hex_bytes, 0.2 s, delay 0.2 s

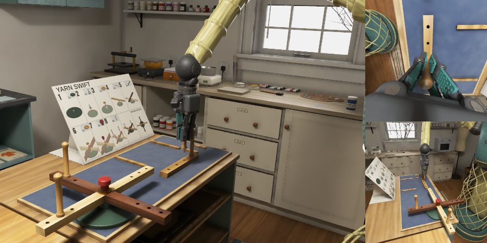R 24 392 1170, -1 100 0, -66 0 75, 8. Base. Camera 525, 1 28 96, 100 -4 0

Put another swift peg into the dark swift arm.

A2266377A800800800FFF800800800
